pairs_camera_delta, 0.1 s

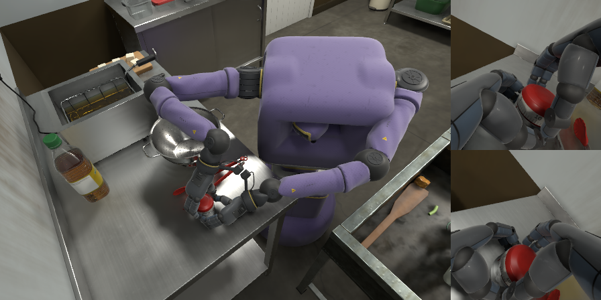R -65 156 767, 4 62 78, -65 61 -45, 70, tips 17 -3 106, 26 83 107, 7 83 107. L -54 179 788, -81 1 58, 40 -72 56, 55, tips 17 -5 106, 26 -76 107, 7 -76 107. Camera 740, -7 -63 -77

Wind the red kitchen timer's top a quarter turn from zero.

R: position x=+0 y=+0 z=+0 grip=-7 thumb thumb_x=+0 thumb_y=+3 thumb_z=+0 index index_x=+0 index_y=-3 index_z=+0 middle middle_x=+0 middle_y=-3 middle_z=+0 | L: position x=+0 y=+0 z=+0 rotation rx=-0.1 ry=+0.0 rz=+0.0 grip=-15 thumb thumb_x=+2 thumb_y=-29 thumb_z=-4 index index_x=+0 index_y=+21 index_z=-4 middle middle_x=+0 middle_y=+12 middle_z=-1
